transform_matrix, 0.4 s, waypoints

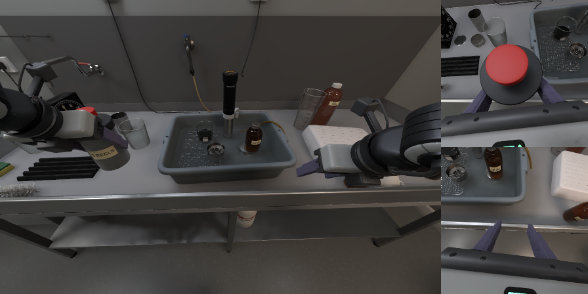R 442 -219 230, 49 2 -87, 4 -100 0, 66. L 433 374 276, 55 15 -82, 27 -96 0, 86. Base. Head 7 41. Camera 155 11 554, 74 9 -66, 12 -99 0
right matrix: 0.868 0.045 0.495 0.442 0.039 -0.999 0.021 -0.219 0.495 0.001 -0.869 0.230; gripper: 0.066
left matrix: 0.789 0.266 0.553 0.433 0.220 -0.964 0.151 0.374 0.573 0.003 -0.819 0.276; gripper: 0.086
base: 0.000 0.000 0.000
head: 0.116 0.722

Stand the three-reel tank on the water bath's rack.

right matrix: 0.867 0.046 0.496 0.441 0.039 -0.999 0.024 -0.220 0.496 -0.002 -0.868 0.231
left matrix: 0.787 0.266 0.557 0.432 0.219 -0.964 0.152 0.372 0.577 0.002 -0.817 0.279; gripper: 0.076
base: 0.050 0.001 0.033
